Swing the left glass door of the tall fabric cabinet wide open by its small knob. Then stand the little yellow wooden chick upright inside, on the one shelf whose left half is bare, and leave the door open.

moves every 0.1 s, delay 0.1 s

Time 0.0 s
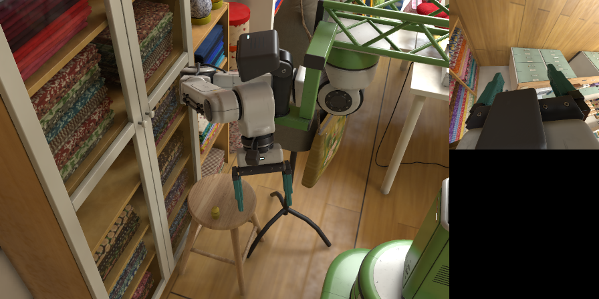C544 R521691407512588453599489506094e480678500

hold
Re500508496
Re501519487
Re502527481
Re503529478
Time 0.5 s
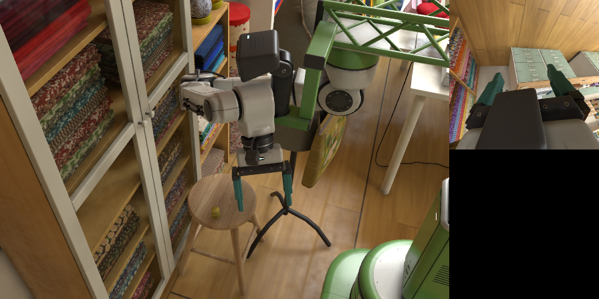C544 R521691407512588453599489506094e481685495

Re504527478
hold
hold
Re500502498
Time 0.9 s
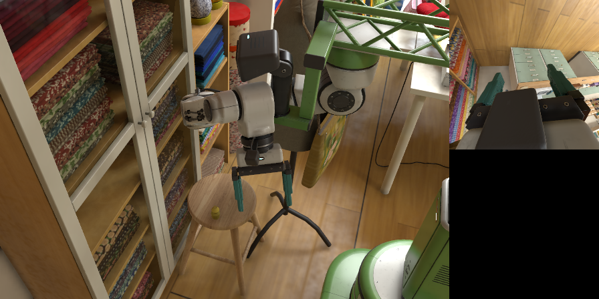C544 R521691407512588453599489506094e482692490

hold
hold
R499500501
R491505507499500499500e503502523
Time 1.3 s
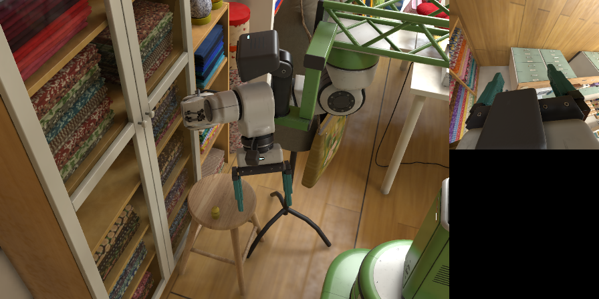C544 R521692407512588453599489506094e482693490

R482511513497500497500e510512537
R473514516492502496500e520531541
R469515513488504496500
R468512508486507498500
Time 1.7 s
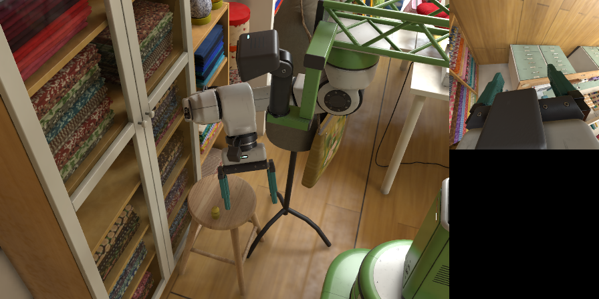C544 R510697413515581444599484505094e489704506

R470508501485509499500
R473505498484511500500
R473503498484511500500
R474502499485511501500
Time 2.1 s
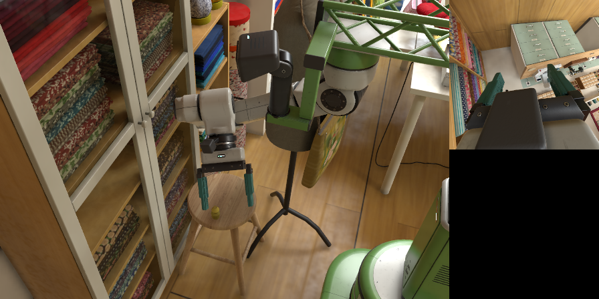C544 R496700412505564423598482492094e502720513

R474503499485512501500
R474503499485512501500
R475503500485512501500
R476504500486513501500
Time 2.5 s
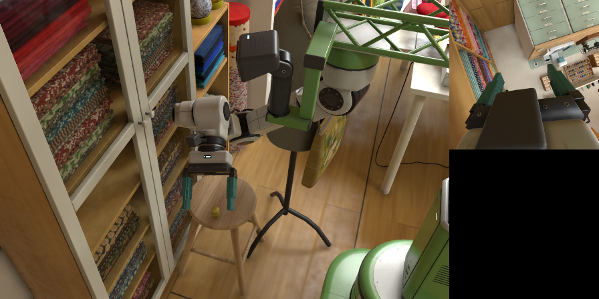C544 R486701412492548412596481481094e515734514

R477505500486514501500
R478506500487514501500
R479506502488514501500e539531473
R480507504488515501500
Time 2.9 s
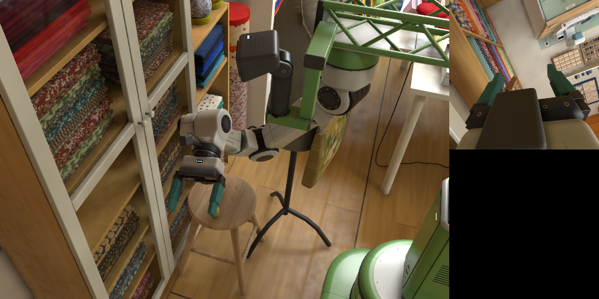C544 R476704412473530408591476466094e531747506

R481509506488515501500
R482510508489516502500
R482511508490517501500
R483512509491517501500
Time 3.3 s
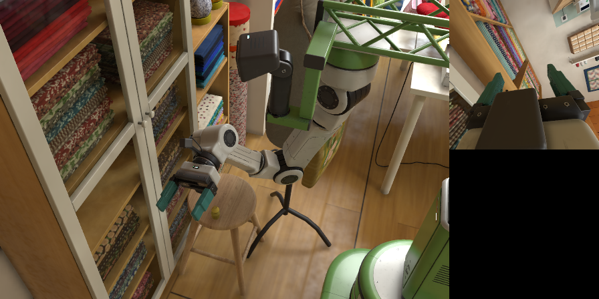C544 R468708415452514414581470450094e550757492

R484513510491517501500
R487513511492517501500
R489512512492517501500
R492513512492518501500
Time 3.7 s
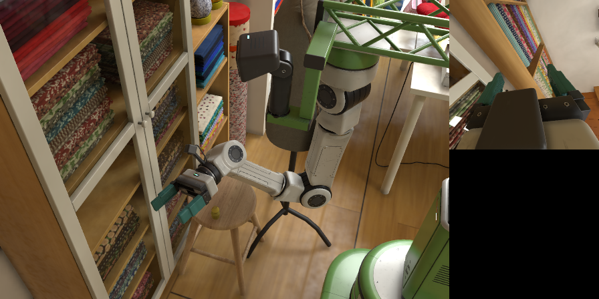C544 R462714420432503427567464435094e570759472

R494514513493518501500
R497514514494518501500
R500514515494518500500
R504514516494518500500
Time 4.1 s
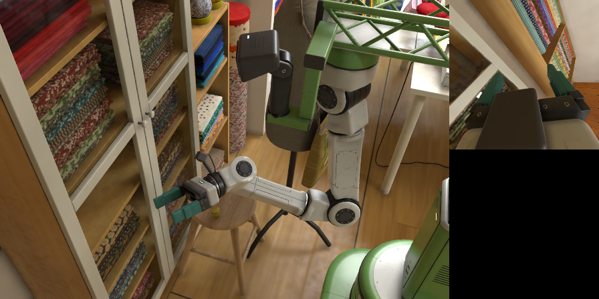C544 R461720426413495451546457423094e587754454

R506514518494518500460
R508513520494518500460
R509512522493519500460
R509510526493519500500
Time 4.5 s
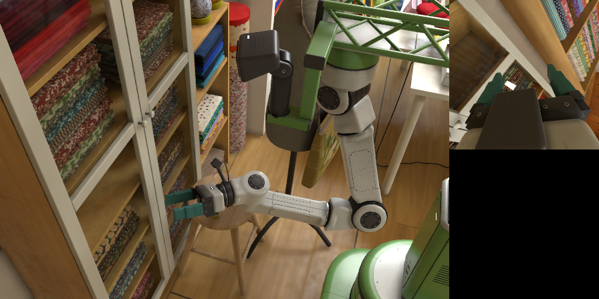C544 R464726434404492473527450418092e601748448

R509509529492518500460
R507507532492517500467
R504505534491517501500
R497503537489516503500
